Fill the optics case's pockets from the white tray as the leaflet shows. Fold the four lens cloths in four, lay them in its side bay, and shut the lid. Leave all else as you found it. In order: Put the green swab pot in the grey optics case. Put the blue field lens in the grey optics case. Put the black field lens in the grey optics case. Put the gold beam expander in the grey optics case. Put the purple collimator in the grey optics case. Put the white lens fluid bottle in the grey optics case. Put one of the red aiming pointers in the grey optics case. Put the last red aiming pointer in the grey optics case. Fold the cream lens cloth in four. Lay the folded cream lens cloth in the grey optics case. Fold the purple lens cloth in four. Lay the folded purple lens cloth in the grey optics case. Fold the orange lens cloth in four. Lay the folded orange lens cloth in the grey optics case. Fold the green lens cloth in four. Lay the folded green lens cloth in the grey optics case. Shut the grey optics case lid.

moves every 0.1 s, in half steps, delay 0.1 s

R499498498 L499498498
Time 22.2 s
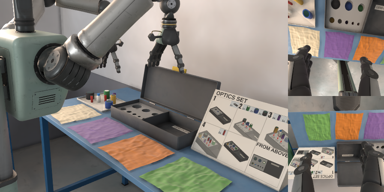C519 R524564537500600500431500573126t500425645i523574647m500574647r477574647e506492464 L457586629500600500569500428126t500576645i523426647m500426647r477426647e383501616

B503501500
B509503500
B518507500
R499502506 B527511500
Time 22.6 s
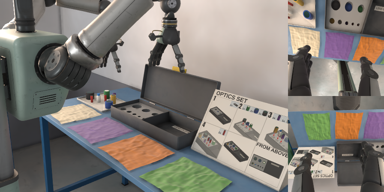C519 R525563539501600501431500573126t500425645i523574647m500574647r477574647e506492466 L458586630500600501569500428126t500576645i523426647m500426647r477426647e384501618

B536514500
B542515500
B545517500
B548518499
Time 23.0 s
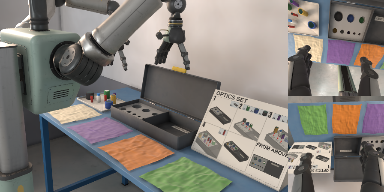C519 R534564559500600500431500573126t500425645i523574647m500574647r477574647e515492486 L467587650500600500569500428126t500576645i523426647m500426647r477426647e394501637

B550519499
B549518500
B547518500
L497500500 B543516500
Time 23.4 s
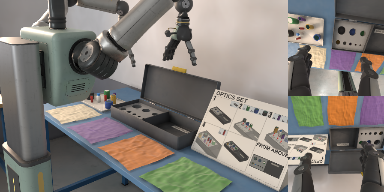C519 R544564579500600500431500573126t500425645i523574647m500574647r477574647e525492506 L477586670500600500569500428126t500576645i523426647m500426647r477426647e403501658

R496498495 B538514500
B532512500
B524509500
B514505500
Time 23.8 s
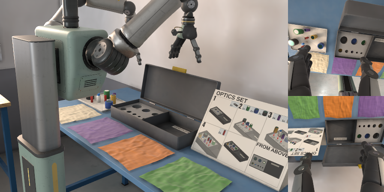C519 R550564592500600500431500573126t500425645i523574647m500574647r477574647e531492517 L484586684500600500569500428126t500576645i523426647m500426647r477426647e409501669

B506502500
hold
hold
hold
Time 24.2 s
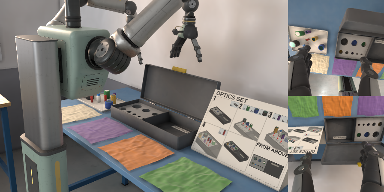C519 R551563593501600500431500573126t500425645i523574647m500574647r477574647e533492520 L484586685500600500569500428126t500576645i523426647m500426647r477426647e410501673

hold
hold
hold
hold
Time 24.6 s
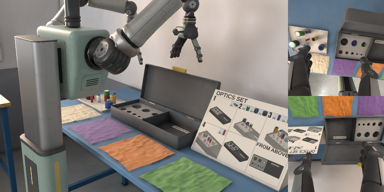C519 R552564594500600500431500573126t500425645i523574647m500574647r477574647e533492521 L485586686500600500569500428126t500576645i523426647m500426647r477426647e411501673

hold
L489504506500492500500t500498500i500502500m500502500r500502500
L480514520500484500500t500495500i500505500m500505500r500505500
L472524532500476500500t500492500i500508500m500508500r500508500
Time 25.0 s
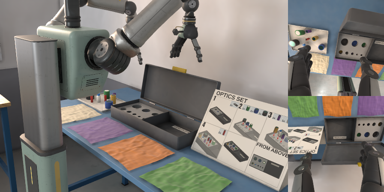C519 R551564593500600500431500573126t500425645i523574647m500574647r477574647e533492521 L483588687500600500573500432126t500573645i523429647m500429647r477429647e409502674

L465528537500470500500t500490500i500510500m500510500r500510500
L461530541500466500500t500490500i500510500m500510500r500510500
L461528541500466500500t500491500i500511500m500511500r500511500
L461528538500468500500t500493500i500511500m500511500r500511500
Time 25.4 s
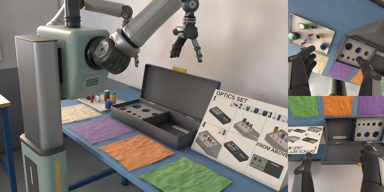C519 R551564594500600500431500573126t500425645i523574647m500574647r477574647e533492521 L476593695500600500586500449106t500563645i523440647m500440647r477440647e405506678

L464528538502468499500t500494500i500511500m500511500r500511500
L465528537503468500500t500494500i500511500m500511500r500511500
L464528538501468502500t500493500i500511500m500511500r500511500
R499500498 L462528539500466500500t500492499i500504500m500504500r500504500
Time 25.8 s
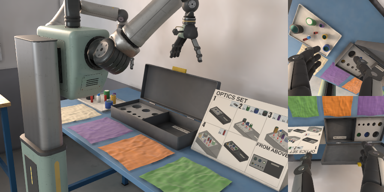C519 R551564594500600500431500573126t500425645i523574647m500574647r477574647e533492521 L468601705500600500597500474083t500556646i523455647m500455647r477455647e398512683

L464528538500466500500t500491499i500504500m500504500r500504500
L464528538500468500500t500490500
L464528538500468500500t500499500e487518510
L464526538502468499500t500490499i500508499m500508499r500508499
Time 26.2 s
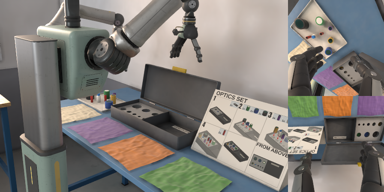C519 R551564594500600500431500573126t500425645i523574647m500574647r477574647e533492521 L461607713500600499600500496072t500547645i523458647m500458647r477458647e394516686

L462526539503466500500t500499500i500501500m500501500r500501500
L462528539501466502500t500497500
L464530538500468500500t500499500
L465528540500468500500
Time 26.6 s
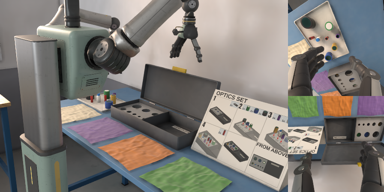C519 R551564594500600500431500573126t500425645i523574647m500574647r477574647e533492521 L452614724500600500597500525067t500544645i523460647m500460647r477460647e389522688

L464528538500468500500
L465526537503468500500
L464526538503466500500
L464526538500466500500
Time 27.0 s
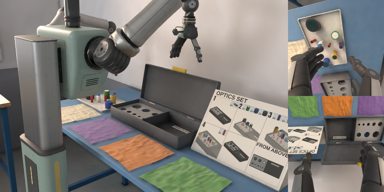C519 R551564594500600500431500573126t500425645i523574647m500574647r477574647e533492521 L444621733500600500587500549066t500543645i523459647m500459647r477459647e387527690

L465528537500468500500e499532508
L474520528502476499500e499530508
L481512517503484500500
L489504506501492502500
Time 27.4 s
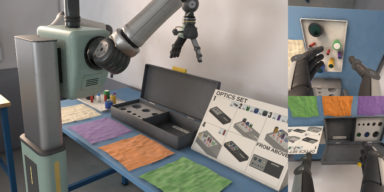C519 R551564594500600500431500573126t500425645i523574647m500574647r477574647e533492521 L438626740500600500577500564066t500543645i523459647m500459647r477459647e385533691

L496500498
L500498497500500500500
hold
L500500497t500498500i500502500m500502500r500502500
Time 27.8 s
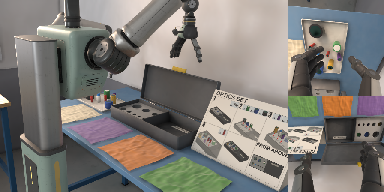C519 R551564594500600500431500573126t500425645i523574647m500574647r477574647e533492521 L438626740500600500576500565066t500543645i523459647m500459647r477459647e386533691

L502516496t500495500i500505500m500505500r500505500
L505534496
L508552497t500497500i500501500m500501500r500501500e513536507
L509564495t500489498i500505499m500505499r500505499e517548509
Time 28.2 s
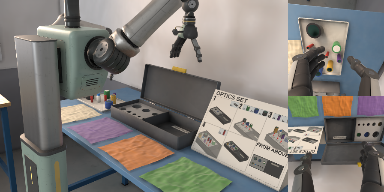C519 R551564594500600500431500573126t500425645i523574647m500574647r477574647e533492521 L439633740500600500576500565058t500539645i523463647m500463647r477463647e387537692

L506562495t500499500i500501500m500501500r500501500e518540507
L503554498t500494499i500504499m500504499r500504499e514534505
L502548496t500503501i500499500m500499500r500499500e511536504
L500540497e508530504
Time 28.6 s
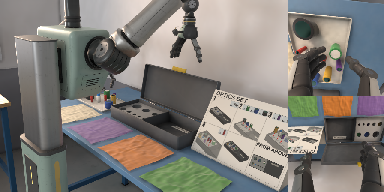C519 R551564594500600500431500573126t500425645i523574647m500574647r477574647e533492521 L441646740500600500576500565051t500535644i523466646m500466646r477466646e389545694

L498530497
L500520497
L500508497
hold
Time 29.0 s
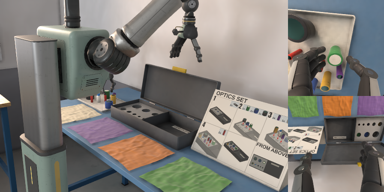C519 R551564594500600500431500573126t500425645i523574647m500574647r477574647e533492521 L441652740500600500576500565055t500537645i523465646m500465646r477465646e390549694

hold
L498498497
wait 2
L499496496
hold
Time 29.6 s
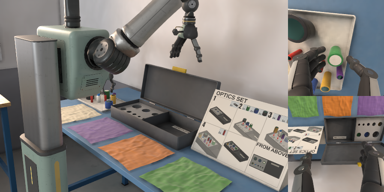C519 R551564594500600500431500573126t500425645i523574647m500574647r477574647e533492521 L440652740500600500576500565055t500537645i523465646m500465646r477465646e390548694

L499496496
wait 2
Lt500498500i500501500m500501500r500501500
Lt500495500i500505500m500505500r500505500
hold
Lt500495500i500505500m500505500r500505500
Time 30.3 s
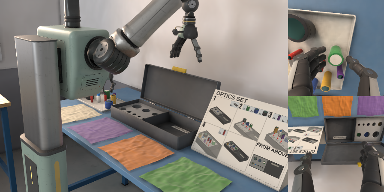C519 R551564594500600500431500573126t500425645i523574647m500574647r477574647e533492521 L440651740500600500576500565049t500534645i523468646m500468646r477468646e390548694

Lt500495500i500505500m500505500r500505500
Lt500494500i500505500m500505500r500505500
Lt500494500i500505500m500505500r500505500
Lt500494500i500505500m500505500r500505500
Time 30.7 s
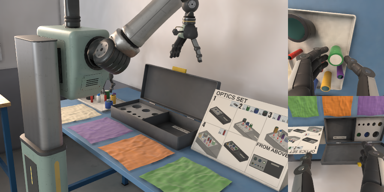C519 R551564594500600500431500573126t500425645i523574647m500574647r477574647e533492521 L440651740500600500576500565038t500529645i523473646m500473646r477473646e390548694

Lt500499500i500505500m500501500r500505500
Li500505500m500499500r500505500
Li500505500r500505500
Li500505500r500505500
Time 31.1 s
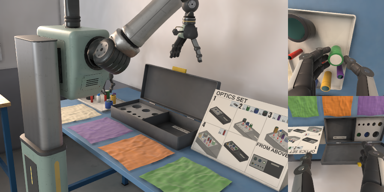C519 R551564594500600500431500573126t500425645i523574647m500574647r477574647e533492521 L440651740500600500576500565038t500528645i523479646m500472647r477479646e390548694

Li500505500m500501500r500505500
Li500505500r500505500
Li500505500r500505500
Li500505500r500505500
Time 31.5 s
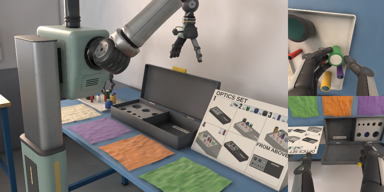C519 R551564594500600500431500573126t500425645i523574647m500574647r477574647e533492521 L440651740500600500576500565038t500528645i523483647m500472647r477484646e390548694

Li500499500r500505500
Li500499500r500505500
Lr500505500
Lt500497499i500502499m500501499r500500499
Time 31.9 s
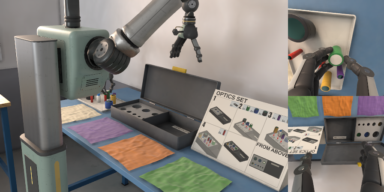C519 R551564594500600500431500573126t500425645i523574647m500574647r477574647e533492521 L440651740500600500576500565038t500529645i523484647m500473647r477489647e390548694

Lt500493498i500504499m500503499r500501499
Lt500492498i500505499m500504499r500501499
Li500504499r500502499
Lr500503499
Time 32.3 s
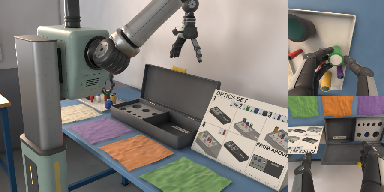C519 R551564594500600500431500573126t500425645i523574647m500574647r477574647e533492521 L440652740500600500576500565036t500527645i523485647m500473646r477489646e390548694

hold
hold
L500486497
L500472497
L500452497
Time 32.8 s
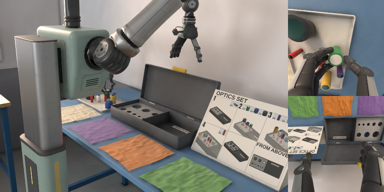C519 R551564594500600500431500573126t500425645i523574647m500574647r477574647e533492521 L440649740500600500576500565036t500527645i523485647m500473646r477489646e389547694

L500434497
L499420496
L502414493i500504498
L516430478t500493498
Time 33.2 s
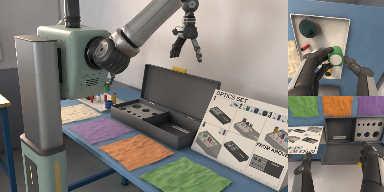C519 R551564594500600500431500573126t500425645i523574647m500574647r477574647e533492521 L441633739500600500576500565036t500527645i523485647m500473646r477489646e386540693

L531454458i500505498m500504499
L546476439t500492498m500505499r500503499
L555490427
L558498425
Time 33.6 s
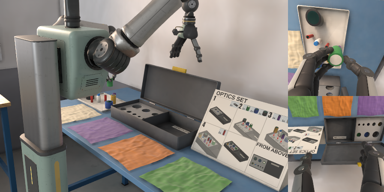C519 R551564594500600500431500573126t500425645i523574647m500574647r477574647e533492521 L450627728500600500576500565035t500527645i523485646m500474646r477490646e387537692

L558500425e532490498
L559498422e539478495
L557496423e544480494
L557498423e546490495
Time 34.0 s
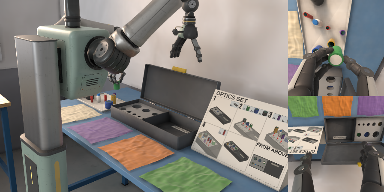C519 R551564594500600500431500573126t500425645i523574647m500574647r477574647e533492521 L461627713500600500576500565035t500527645i523485646m500474646r477490646e393535692

L558498425e549498495
L558498425e551498494
L558498425e554498491
L555500424499500498500e559488485
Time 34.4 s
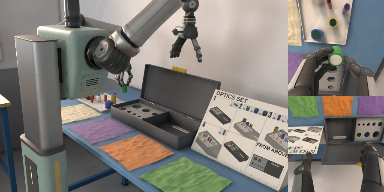C519 R551564594500600500431500573126t500425645i523574647m500574647r477574647e533492521 L474627697499600500576500565035t500527645i523485646m500474646r477490646e403533691

L557498423e563480480
L557496423e567490479
L555498427e564496478
L557498426e567502476
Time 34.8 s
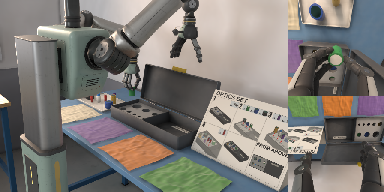C519 R551564594500600500431500573126t500425645i523574647m500574647r477574647e533492521 L488627679500600500576500565035t500527645i523485646m500474646r477490646e419530685

L557498426
L555498427
L555498427
L555498424
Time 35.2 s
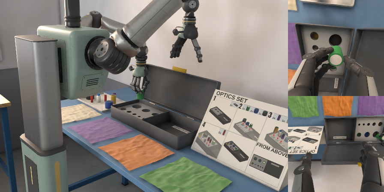C519 R552564594500600500431500573126t500425645i523574647m500574647r477574647e533492521 L501627662500600500576500565035t500527645i523485646m500474646r477490646e433531679

L557498423
L557498426
L553500428e564492443
L547504436e556486442
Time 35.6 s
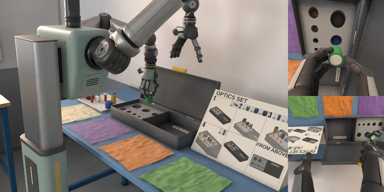C519 R552564594500600500431500573126t500425645i523574647m500574647r477574647e533492521 L514627646500600500576500565035t500527645i523485646m500474646r477490646e448531668

L537512446e546500452
L521530468
L507542489
L499538498
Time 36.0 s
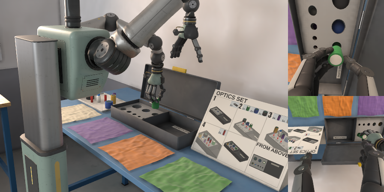C519 R552564593500600500431500573126t500425645i523574647m500574647r477574647e533492521 L520634638500600500576500565035t500527645i523485646m500474646r477490646e455534662

L496526501
L494514499
hold
L497498500
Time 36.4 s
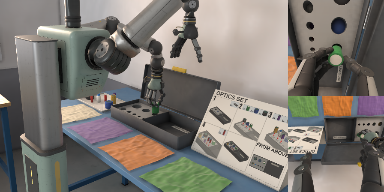C519 R552564594500600500431500573126t500425645i523574647m500574647r477574647e533492521 L520638638500600500576500565035t500527645i523485646m500474646r477490646e455536662

hold
hold
hold
L496498501
L495498504
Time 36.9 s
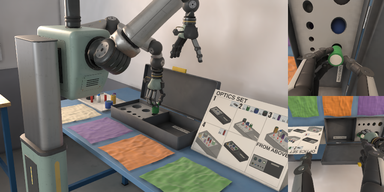C519 R552564594500600500431500573126t500425645i523574647m500574647r477574647e533492521 L520638638500600500576500565035t500527645i523485646m500474646r477490646e455536662

hold
hold
hold
L496502501
L497508502
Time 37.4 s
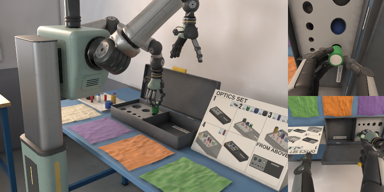C519 R552564594500600500431500573126t500425645i523574647m500574647r477574647e533492521 L520638639500600500576500565035t500527645i523485646m500474646r477490646e455536662

L497510502
L498508501
L497504500
hold
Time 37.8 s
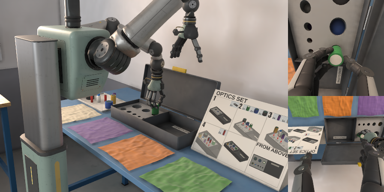C519 R552564594500600500431500573126t500425645i523574647m500574647r477574647e533492521 L520640639500600500576500565035t500527645i523485646m500474646r477490646e455538662

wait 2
L497500500
L497502500
L497504500
L497506500
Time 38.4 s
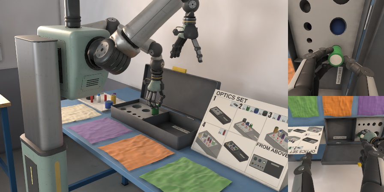C519 R552564594500600500431500573126t500425645i523574647m500574647r477574647e533492521 L520640639500600500576500565035t500527645i523485646m500474646r477490646e455538662

L496508501
L496508501
L497508500
L497508500
